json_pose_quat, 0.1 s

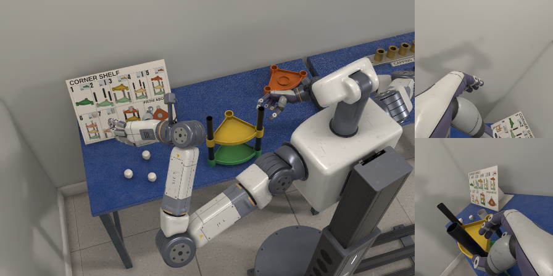R 422 -21 249, -25 87 -43, 96 27 -2, 38, tips 15 20 124, 23 73 125, 7 74 125, -10 40 66, -21 39 59. L 394 500 617, 89 -9 -45, -11 -99 -3, 96, tips 15 12 123, 21 -106 124, 4 -106 125, -13 -107 122, -28 -104 102. Base. Camera -434 703 1632, 51 -28 -81, -52 -86 -3
{"right": {"position": [0.422, -0.021, 0.249], "rotation": [0.430, -0.514, -0.671, -0.317], "gripper": 0.038, "thumb": [0.015, 0.020, 0.124], "index": [0.023, 0.073, 0.125], "middle": [0.007, 0.074, 0.125], "ring": [-0.010, 0.040, 0.066], "little": [-0.021, 0.039, 0.059]}, "left": {"position": [0.394, 0.500, 0.617], "rotation": [0.016, 0.849, -0.055, 0.526], "gripper": 0.096, "thumb": [0.015, 0.012, 0.123], "index": [0.021, -0.106, 0.124], "middle": [0.004, -0.106, 0.125], "ring": [-0.013, -0.107, 0.122], "little": [-0.028, -0.104, 0.102]}, "base": [0.000, 0.000, 0.000]}

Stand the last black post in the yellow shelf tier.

{"right": {"position": [0.433, -0.065, 0.256], "rotation": [0.388, -0.493, -0.721, -0.294], "ring": [-0.010, 0.040, 0.065]}}
